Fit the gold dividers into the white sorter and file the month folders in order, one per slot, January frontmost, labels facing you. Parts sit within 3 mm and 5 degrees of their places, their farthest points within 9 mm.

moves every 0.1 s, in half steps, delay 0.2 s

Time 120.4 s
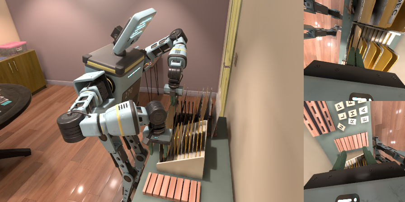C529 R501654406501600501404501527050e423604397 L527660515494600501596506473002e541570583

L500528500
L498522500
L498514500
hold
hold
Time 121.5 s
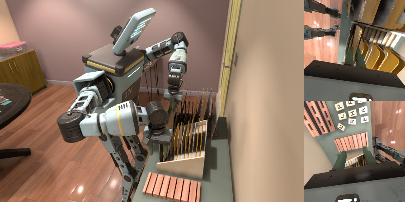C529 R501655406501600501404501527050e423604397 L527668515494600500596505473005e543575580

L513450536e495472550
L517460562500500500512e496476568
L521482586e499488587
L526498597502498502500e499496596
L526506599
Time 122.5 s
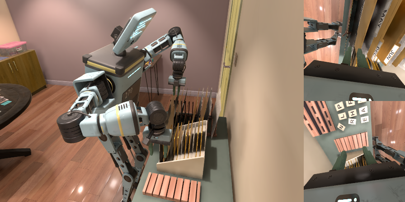C529 R501655406501600501404501527050e423604397 L537659552494600501596506474018e541573619

L526506597e460560603
L526508597e452560594
L528506597e445562587
L527512593
L524518587
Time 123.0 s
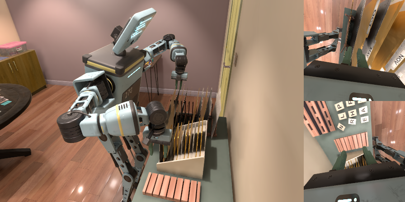C529 R501655406501600501404501527050e423604397 L544661580493600502596507474018e531590649

L518524568
L510526543502498500500
L506520519
L503510506502500500500
hold
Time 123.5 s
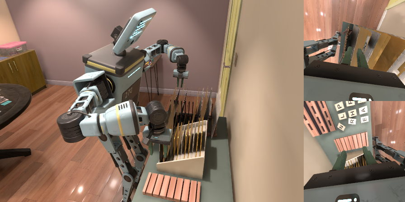C529 R501655406501600501404501527050e423604397 L548667598493600503597507475018e518603665

hold
hold
L497508496
L495518495498502500500
L495526497
L498530498
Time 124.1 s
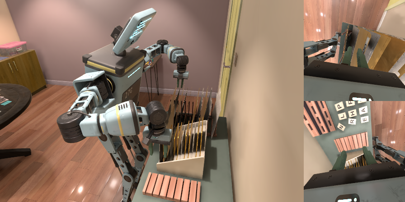C529 R501655406501600501404501527050e423604397 L548668598493600503597507475018e518603665

L498524498
L498516500
hold
hold
hold
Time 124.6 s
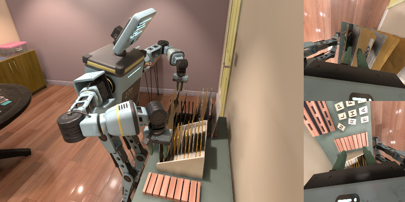C529 R501655406501600501404501527050e423604397 L547675598493600503596507474018e519605664

L500500500500500498482
hold
L500500500500500500500
L502500500
L502488500
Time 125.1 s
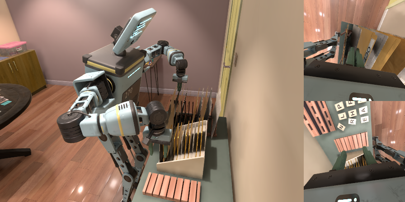C529 R501655406501600501404501527050e423604397 L547675598494600503596507474002e518605665

L502468502
L501446504
L499424506
L499408506
L501398508
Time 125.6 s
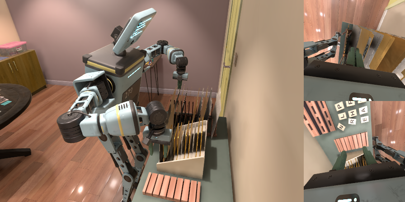C529 R501655406501600501404501527050e423604397 L547668598494600503596507474002e517604665

L501394506502500500500
L501396504
L505396503
L507394503
L508394501e512456477
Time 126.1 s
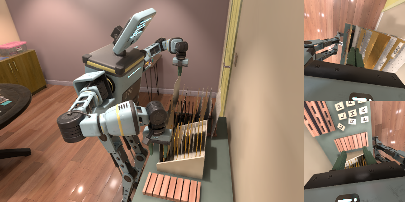C529 R501655406501600501404501527050e423604397 L547641600494600503596506474002e516599665

L508394499502498500500e512448476
L515400493e513444471
L528414487e514440465
L538434473e517440458
L541458454e524448451
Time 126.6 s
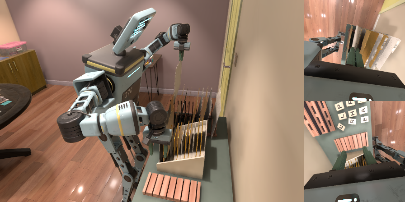C529 R501655406501600501404500527050e423604397 L550612600494600503596507474002e520587660

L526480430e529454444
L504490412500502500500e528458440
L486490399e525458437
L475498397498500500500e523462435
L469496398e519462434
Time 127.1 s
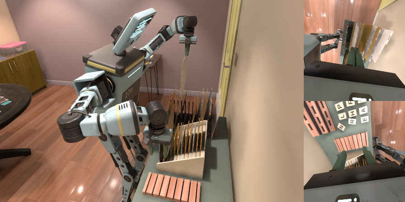C529 R501654406501600501404501527050e423604397 L557600584494600503596507474002e526572646

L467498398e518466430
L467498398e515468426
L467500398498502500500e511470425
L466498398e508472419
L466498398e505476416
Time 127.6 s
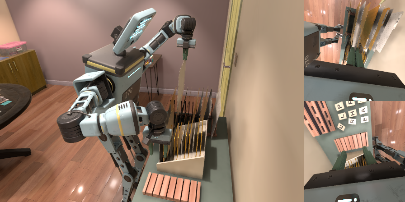C529 R501655406501600501404501527050e423604397 L549599556494600502596507474002e531562626

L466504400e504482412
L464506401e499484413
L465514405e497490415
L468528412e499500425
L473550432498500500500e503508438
